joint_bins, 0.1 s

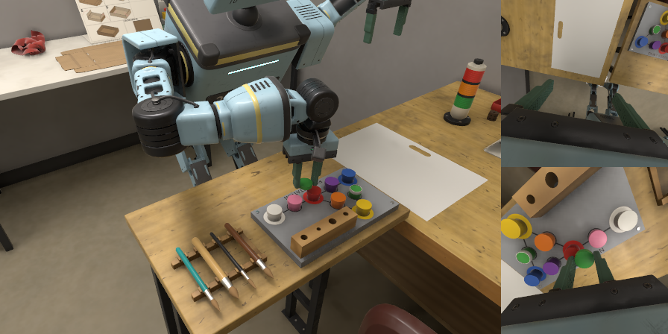R joints 123 24 -86 97 -87 95 -87, 506 -82 74, -1 -2 -100, -34 -94 2, 34. L joints 8 126 60 111 134 -103 52, 367 285 316, 0 0 -100, 0 -100 0, 110. Torso joints 358. Base. Camera 990 -563 610, -67 45 -59, 56 83 0

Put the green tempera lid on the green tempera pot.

128 115 128 111 127 128 124 0 128 128 128 128 128 128 128 255 128 128 128 128
